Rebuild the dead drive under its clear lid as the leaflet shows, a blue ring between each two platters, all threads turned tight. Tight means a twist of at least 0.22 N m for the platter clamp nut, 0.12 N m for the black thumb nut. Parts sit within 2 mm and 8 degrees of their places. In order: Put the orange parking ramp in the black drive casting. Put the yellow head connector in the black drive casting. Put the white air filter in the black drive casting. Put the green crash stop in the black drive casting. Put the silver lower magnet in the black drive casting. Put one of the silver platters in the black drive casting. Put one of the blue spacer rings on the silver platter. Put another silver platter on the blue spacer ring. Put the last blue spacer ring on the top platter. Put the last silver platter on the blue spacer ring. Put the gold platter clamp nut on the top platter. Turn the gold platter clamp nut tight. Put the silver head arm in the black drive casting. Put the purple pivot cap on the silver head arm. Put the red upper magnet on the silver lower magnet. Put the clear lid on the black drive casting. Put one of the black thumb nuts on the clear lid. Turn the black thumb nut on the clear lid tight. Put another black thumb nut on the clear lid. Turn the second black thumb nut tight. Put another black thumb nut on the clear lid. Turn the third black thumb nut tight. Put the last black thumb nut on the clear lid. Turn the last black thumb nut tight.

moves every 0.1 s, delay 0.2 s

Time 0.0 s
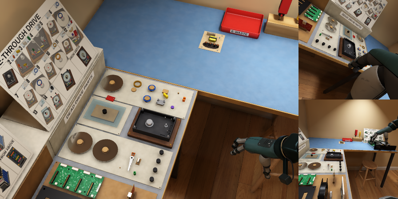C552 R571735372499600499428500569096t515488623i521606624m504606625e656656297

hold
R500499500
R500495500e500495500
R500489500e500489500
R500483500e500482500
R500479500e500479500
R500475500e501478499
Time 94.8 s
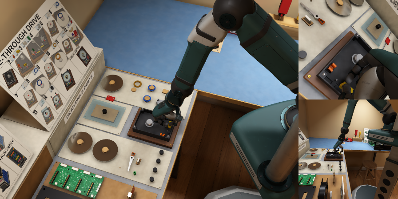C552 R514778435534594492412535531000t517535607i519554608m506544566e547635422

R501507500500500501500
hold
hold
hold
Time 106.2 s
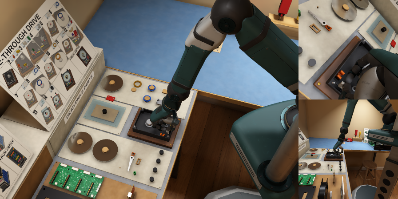C552 R513778429533594490412534532000t518537606i520552608m506545563e546634418

R503504499503503509500
R502506499501502505500
hold
R500502500t501504499i500496498
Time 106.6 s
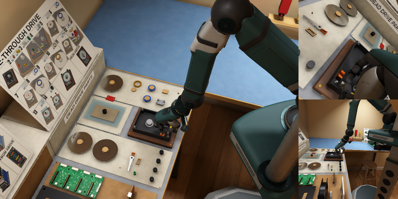C552 R514779429517598494409518537000t518537606i520552608m506545563e545636419

hold
hold
R500501500
R500503500
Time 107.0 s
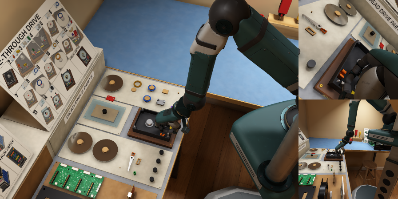C552 R514780428516599494409517538000t518537606i519552608m506545563e544636419

R499503500498500496500
R498502500496500491500
R499502501496500490500
R501501501496500491500
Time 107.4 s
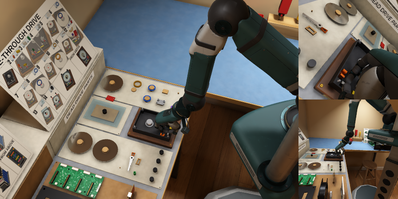C552 R513781428520598493410521538000t518536607i519552608m506545563e544637419

R502501501497500492500
R502501501497500493500
R501501501498500495500
hold
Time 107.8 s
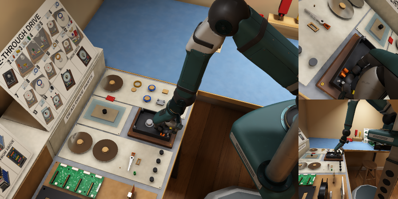C552 R514781428532594488413534536000t518536607i519552608m506545563e544637419

R501500500
hold
hold
hold
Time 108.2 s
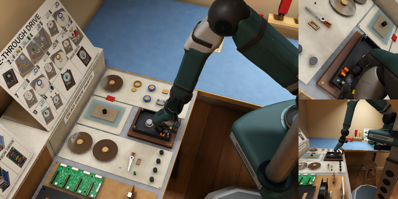C552 R514781429535593486414537536000t518536607i519552608m506545563e544637419

R500500500
R500499500
Rt501505497
hold
hold
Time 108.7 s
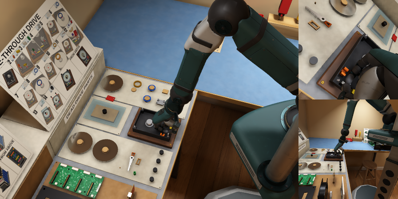C552 R514781429535593486414537536000t518536607i519552608m506545563e544637419

R500500500499499498500
R500500500499499496500
R499500500498499496500
R499500500498499496500
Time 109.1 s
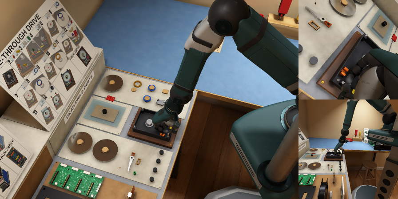C552 R514781429537592486415539535000t518536607i519552608m506545563e544637419

R499500500498499495500t501506496i501498499
R499500501498500496500
R499500501499500498500
R500500500
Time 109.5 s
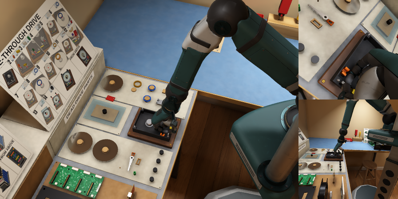C552 R514781428543589484417545533000t519537607i519552608m506545563e543638420

hold
hold
R500500501499499497500
R499500502498499495500
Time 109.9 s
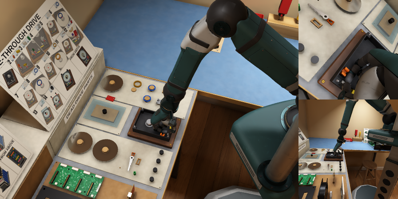C552 R514781428543589484418546532000t519537606i520553608m506545563e543638420

R499500501499499499500
R500499500502499503500
R501498500503500506500
R501498500503500507500t500504498i500495498
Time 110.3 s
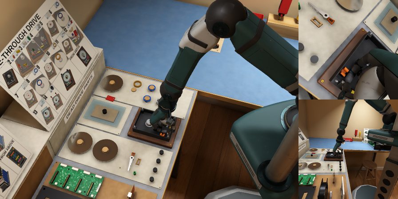C552 R514781429546587484418549531000t519538606i520553608m506545563e543638420

R501499500503500507500
R501500499503500507500
R502500499503500507500
R502500500503500507500
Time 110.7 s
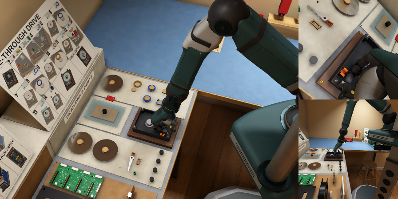C552 R514781429537592487414540533000t518537606i519553609m506545563e544637419

R502500500503500506500
R501499499503500506500
R501499499
hold
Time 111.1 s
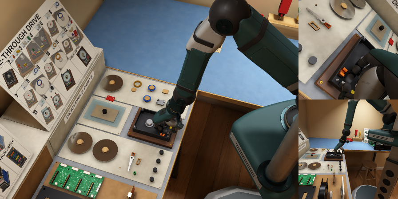C552 R514781429529595491411530534000t518537606i519553609m506545563e544636419

hold
R499499500501499501500
R499498499501499502500
R499498499502498503500
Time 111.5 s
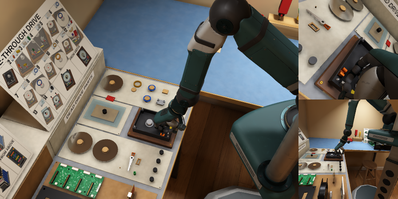C552 R514781429526596492410527534000t518537606i519553609m506545563e545636419

R500498499502498504500
R501499499503498505500
R501499498503498505500
R501499498503498505500
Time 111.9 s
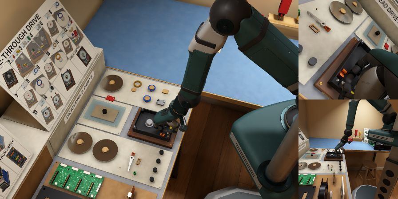C552 R514780429522597496408522533000t518537606i519553609m506545563e545636419

R501499499503498505500
R501500499502498504500
R500501499502499503500t501503499i501495496
hold
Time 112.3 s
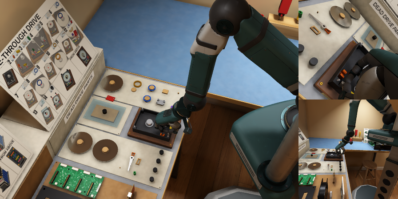C552 R514780428515599501406514531000t518537606i519553609m506545563e544636418

hold
hold
R500501500
hold
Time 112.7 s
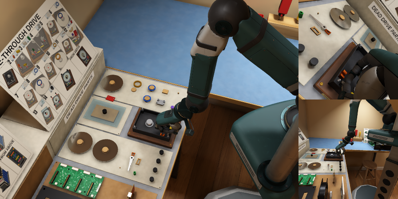C552 R514780428513599502405512530000t519536607i519552608m506545563e544636418

R500501500
R500501500t500506497i500498500
R500502500
hold
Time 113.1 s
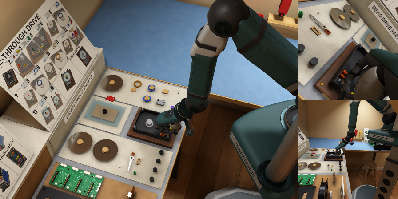C552 R514780428513599502405512530000t519536607i519551606m506545563e543637419

R501501500
hold
hold
R500500501
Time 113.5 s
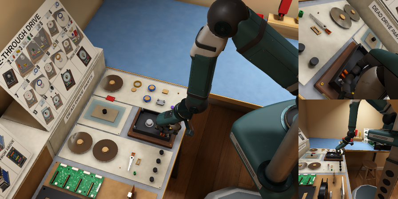C552 R514781428513599502405512530000t519536607i519551607m506545563e543637419

R500499501
R499498501
R500497500
R500497500
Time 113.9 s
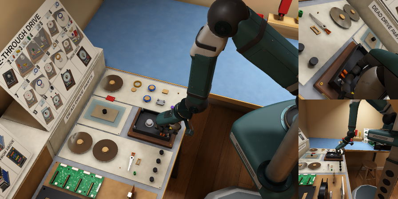C552 R513780428513599502405512530000t519536608i519551607m506545563e544637419

hold
hold
hold
R499494500500500499500
R498489499499500499500
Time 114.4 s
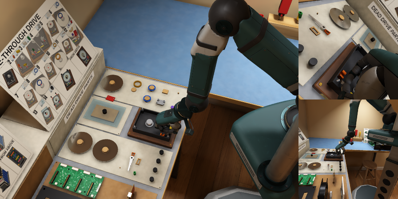C552 R513780428513599502405512530000t519536608i519551607m506545563e544636418

R496488497499499498500t500506495i500499500
R492491495498498496500
R484493492496497491500
R479494488495496488500
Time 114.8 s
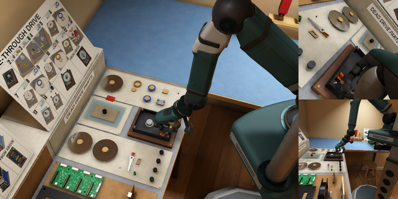C552 R512776428515599501405515529000t519536607i519552607m506545563e546632416

R480495488495496489500
R484497490497497492500t500504499i501495498
R486500492497498492500
R485504491497498492500t499500501i501494496
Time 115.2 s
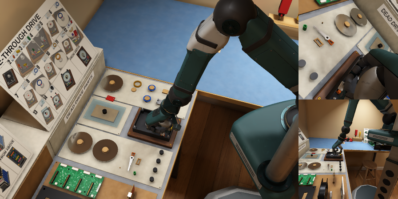C552 R505774423530595496407530523000t518540603i519554609m506545563e545632412

R482510489496497490500
R479515487496497488500
R480519487497497489500
R484520490497497491500
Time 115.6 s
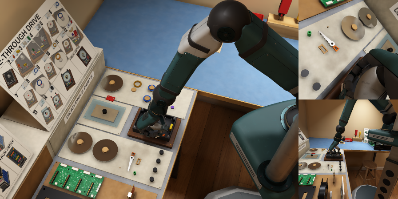C552 R499776419542590493412543518000t518541603i519553610m506545563e539639410

R490517493498498494500
R494512496499499497500
R497509498
R499507499500500500500
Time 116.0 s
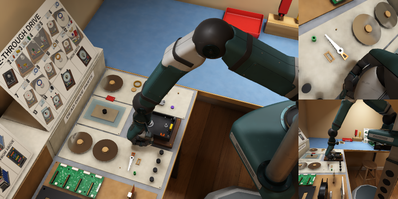C552 R494783416553584492417554514000t518541603i519552610m506545563e534648409

R500506500
R500505500
R500503500
hold
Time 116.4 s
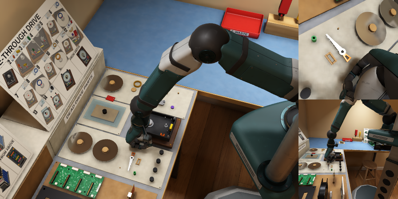C552 R493786415554584492417554514000t518541603i519552610m506545563e533650409

hold
hold
R501494500501501502500i501496496m500500501
R502489501501501506500t500495503i500503497m500498503
R505490501503502512500t500491504i499510498m500499507
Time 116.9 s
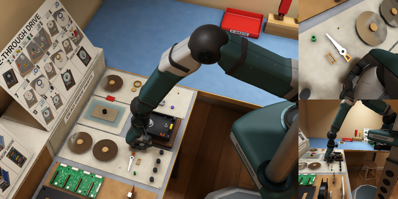C552 R493787415553584492417554514000t518541603i519552610m506545563e533650409

R507495501504503516500t500490502i499511498
R508498501504503518500t500491502i499509500m500500504
R507499501504503519500m500500502
R508499501504503519500t500497501m500500505
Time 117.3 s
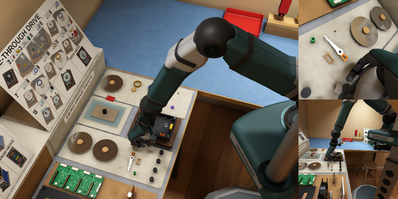C552 R494784416537593494409538518005t518533606i518562607m507543569e536643409

R508500501504503519500
R507500501503503518500
R506501501503503515500
R504500501502501509500
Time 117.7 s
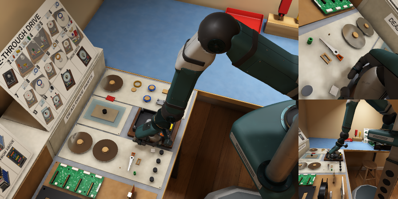C552 R496784416511599498403511524011t518529607i518565608m507543574e537642410

R502500500501500504500
hold
hold
R500501499503496498500
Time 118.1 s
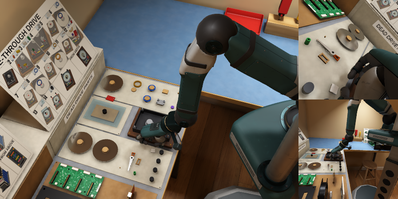C552 R497784416500600500403500525011t518529607i518565608m507543575e536644410

R501501498506491497500
R501501498508487496500
R501501498509485496500
R501501497509485496500
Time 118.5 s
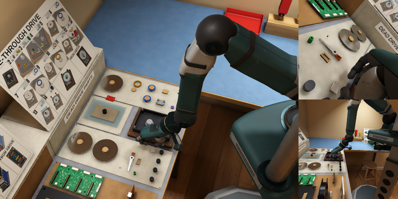C552 R497784416502600505401501517011t518529607i518565608m507543575e536643409

R501501497509485496500
R501502497509485496500
R501502497509485496500
R502505497507487496500
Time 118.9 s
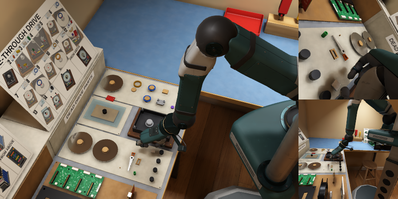C552 R498784416505598519400506496011t518529607i518565608m507543575e536643408

R501508498506490497500
R501511499503494498500
R500511499
R500507499
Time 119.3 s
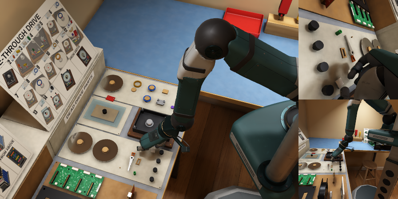C552 R498787415506595529403512480011t518529607i518565608m507543575e534646407

hold
R501500500
hold
Rt500505500i500496501
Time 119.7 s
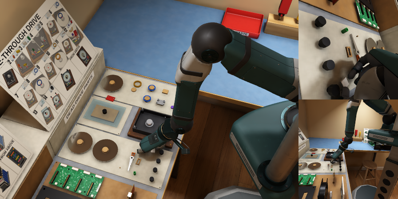C552 R498789415506595530403512479011t518529607i518565607m507543575e534647407

hold
Ri501495500
Rt500502500i501495500
Ri501495500
Rt500498499i500499499
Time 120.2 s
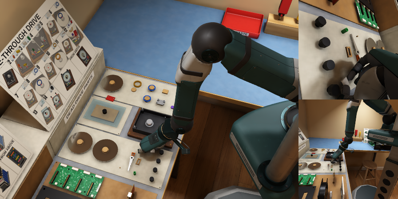C552 R498789415506595530403512479004t518533607i518561608m507543575e534647407

Rt500500498i500498498m500500498
Rt501502498m500500497
R500499500i500497499m500500497
R499494500m500500497
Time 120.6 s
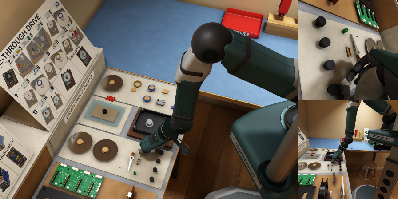C552 R499789415506595530403512479004t517532606i518559607m507543574e534647407

R498490501t500502499i500497499m500500497
R496490501t500502500i500498500m500500497
R492493502t499503502i500497502m500500504
R484496504t499503502i500497502
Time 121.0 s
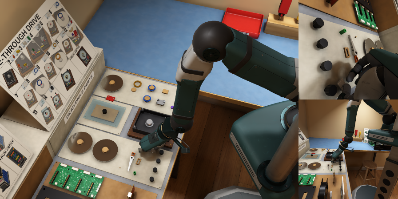C552 R498787415506595530403512479000t518535605i519556606m507543570e535644406

R478498505t500504501i501496501
R479499504
R488499502t500504500i500498499
Rt500504500
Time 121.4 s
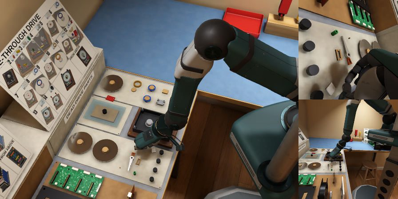C552 R491785417506595530403513479000t518538606i519552608m507543574e535645407

Rt500500499
Rt500501499i500497499
R505500499501499502500t500498499i500500499
R511499497503497504500t500494500i499507500
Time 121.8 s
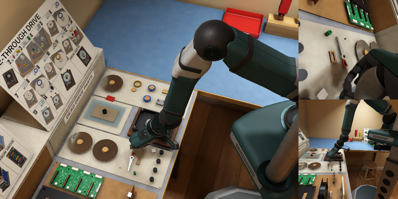C552 R489785417506595530403512479000t517540606i519552608m507543574e535645407

R516498496504495506500t500490501i498512500
R517498496505495507500t500491502i498512500
R517500496505495507500t500494501i499507500
R516502497505496506500t500498499
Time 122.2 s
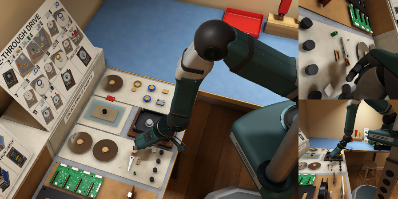C552 R494784416497594535404506475007t517531607i518562608m507543574e535645406

R511506498503497504500
R506510499
R502512499
R501511500
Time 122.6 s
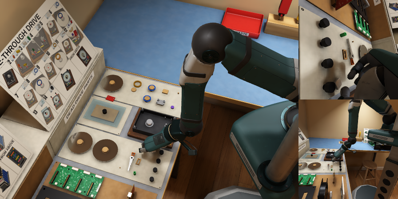C552 R499787415490592539404502470010t517529606i517565608m507543574e533648406

R500507500
hold
hold
Rt500502501i501496500
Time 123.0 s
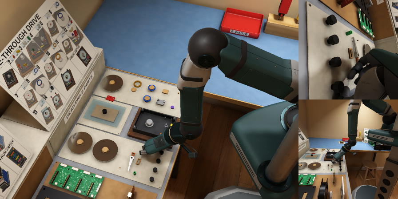C552 R499789415490592539404502471009t518530606i517565608m507543574e532651406

Rt500504500i501495500
Rt499504500i500495500
Rt499503500i500495500
Rt500498500i500499500
Rt500500499i500498499m500500499
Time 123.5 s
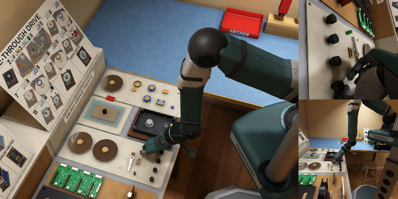C552 R499789415490592539404502471004t518533606i518560608m507543574e532651406

Rt501502498i501498498m500500497
R498500501t501504499i501497499
R494500502m500500497
R491500503t500502499i500497499m500500497
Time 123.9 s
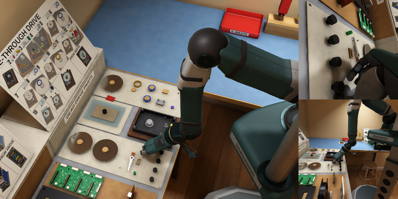C552 R499790415490592538404502471004t518533606i518560607m507543572e532651406

R491500503m500500497
R493496502i500498499m500500497
R495490501t500501499
R494489501
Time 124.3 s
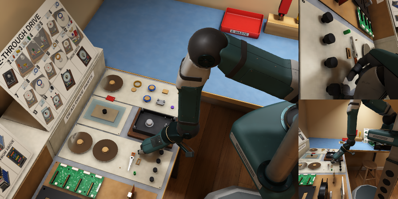C552 R496789416490592539404502471004t518533606i518560608m507544568e532650406

R492492502
R486497503
R479499504
R480500503
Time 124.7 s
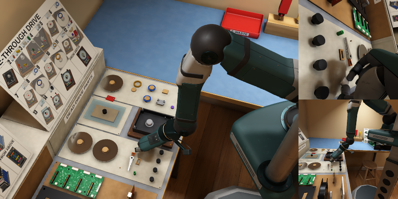C552 R493786416490592539404502471004t518533606i518560608m507543567e533648406

R485500502m500500501
R485501503
R480502504
R480503503
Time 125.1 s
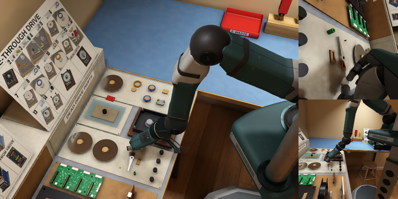C552 R485786418490592539404502471004t518533606i518560608m507543567e533649406

R486504502
R494503501
hold
hold
